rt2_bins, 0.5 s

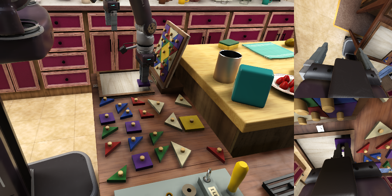R 478 -87 65, 0 0 -100, -8 -100 0, 12. L 450 283 196, 1 0 -100, 0 -100 0, 94. Base. Camera 132 -820 502, 37 74 -55, 91 -42 5

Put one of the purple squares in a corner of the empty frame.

0 128 129 119 128 128 133 254 128 128 128 128 128 128 0 128 128 128
